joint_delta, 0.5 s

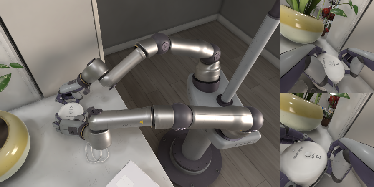R joints -21 63 54 -57 36 75, 783 -31 25, 18 22 -96, 94 -32 10, 0, tips 16 40 113, 24 60 114, 6 32 79, -11 28 70. L joints -7 63 37 35 40 1, 768 35 45, 1 -82 -57, -100 -2 1, 106, tips 16 11 136, 28 -114 137, 6 -110 139, -17 -108 135. Camera 600 576 852, -15 -59 -79, -98 20 3

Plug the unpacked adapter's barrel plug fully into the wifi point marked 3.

R501495510494495505501t504516490i499485489m500500500r500500500 L499504491492507508486t501480504i506512503m499511500r496503501
